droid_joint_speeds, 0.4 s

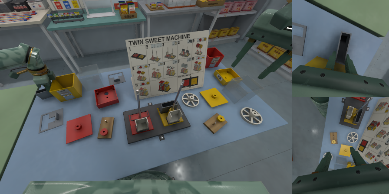R joints 135 62 -99 115 -112 128 -125, 420 -293 302, -1 1 -100, 72 69 0, 60. L joints 104 50 -122 54 -107 87 95, 560 531 36, -10 18 -98, 90 45 -1, 26. Torso joints 251. Base. Head 0 54. Camera 176 0 496, 59 0 -81, 0 -100 0

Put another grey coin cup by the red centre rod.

[0.00, 0.01, 0.00, 0.00, 0.00, 0.00, 0.00, 0.45, 0.20, 0.06, -0.05, 0.13, -0.07, 0.16, -0.03, 1.00, 0.000, 0.000, 0.000, 0.000, 0.00, 0.00]
